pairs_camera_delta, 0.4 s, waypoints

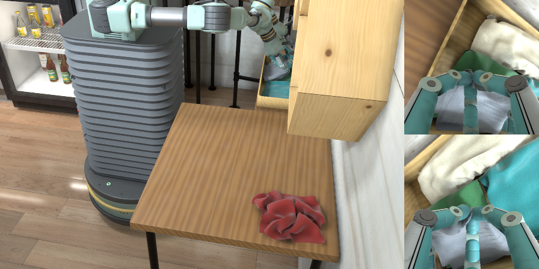R 342 -271 1600, 54 68 49, -80 60 6, 0, tips 0 -11 145, 5 4 143, -6 5 143. L 363 -335 1680, 51 78 36, 61 -2 -80, 1, tips 0 10 145, 6 -5 144, -6 -5 144. Base. Camera 846, 0 -79 -62

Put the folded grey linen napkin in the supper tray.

R: position x=+15 y=+9 z=+2 rotation rx=-0.1 ry=-0.3 rz=+0.5 grip=-1 thumb thumb_x=+0 thumb_y=+9 thumb_z=-5 index index_x=-9 index_y=-6 index_z=-7 middle middle_x=+9 middle_y=-7 middle_z=-6 | L: position x=+16 y=+9 z=+3 rotation rx=+0.0 ry=+0.0 rz=+0.1 grip=-1 thumb thumb_x=+0 thumb_y=-10 thumb_z=-5 index index_x=-10 index_y=+7 index_z=-6 middle middle_x=+9 middle_y=+7 middle_z=-6 | base forward=+0 left=+0 turn_left=+0.0
